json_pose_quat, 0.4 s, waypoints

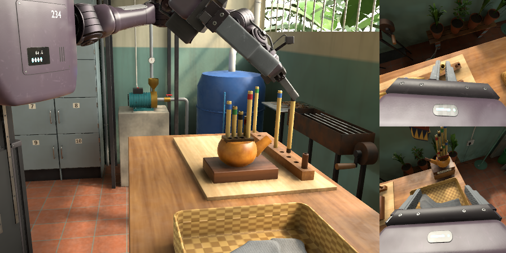R 670 -243 401, 74 20 -65, 26 -96 1, 110. L 678 454 249, 64 8 -77, 12 -99 0, 13. Base. Camera 740 -691 431, -32 91 -26, 94 34 1
{"right": {"position": [0.670, -0.243, 0.401], "rotation": [0.052, -0.899, -0.122, -0.418], "gripper": 0.110}, "left": {"position": [0.678, 0.454, 0.249], "rotation": [0.022, -0.938, -0.054, -0.341], "gripper": 0.013}, "base": [0.000, 0.000, 0.000]}

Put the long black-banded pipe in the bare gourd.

{"right": {"position": [0.670, -0.244, 0.401], "rotation": [0.053, -0.899, -0.122, -0.418]}, "left": {"position": [0.625, 0.337, 0.339], "gripper": 0.000}}
